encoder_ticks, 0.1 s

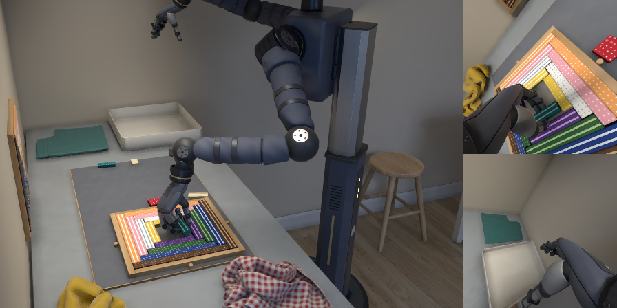R joints 95 12 -71 80 -123 95 -119, 623 4 430, 0 0 -100, 100 0 0, 96, tips 15 -12 123, 21 106 124, 4 106 125, -13 107 122, -28 104 102. L joints -45 37 42 107 38 -77 31, 186 582 37, -34 -21 -92, -55 -75 38, 21, tips 15 -28 125, 24 -64 125, 7 -64 125, -10 -41 62, -21 -39 57. Torso joints 782. Base. Camera -516 1609 804, 43 -81 -40, -88 -47 1
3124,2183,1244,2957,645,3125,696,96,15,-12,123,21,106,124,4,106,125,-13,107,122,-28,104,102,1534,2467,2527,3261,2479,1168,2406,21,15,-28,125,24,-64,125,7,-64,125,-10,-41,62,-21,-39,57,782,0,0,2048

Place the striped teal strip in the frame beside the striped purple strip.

3124,2182,1244,2956,645,3125,695,96,15,-12,123,21,106,124,4,106,125,-13,107,122,-28,104,102,1526,2444,2563,3239,2548,1212,2352,6,16,-31,124,24,-63,125,6,-63,125,-10,-40,63,-21,-39,56,782,0,0,2048
